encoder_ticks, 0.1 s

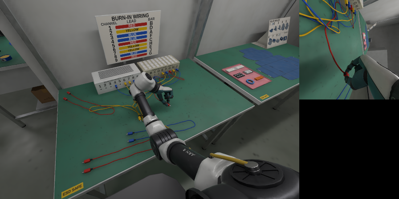R joints 39 0 67 -49 -110 40, 482 -352 886, -53 -19 -82, 38 -92 -3, 0, tips 15 37 123, 22 58 124, 7 45 63, -10 43 56, -22 42 51. Torso joints 334. Base. Head -25 44. Camera 88 -37 1435, 62 -30 -73, -42 -91 2
2490,2047,2808,1488,795,2508,0,15,37,123,22,58,124,7,45,63,-10,43,56,-22,42,51,334,0,0,2048,1763,2549

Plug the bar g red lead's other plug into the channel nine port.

2496,2075,2913,1601,801,2323,0,18,56,115,20,38,116,7,45,63,-10,43,56,-22,42,51,334,0,0,2048,1765,2549
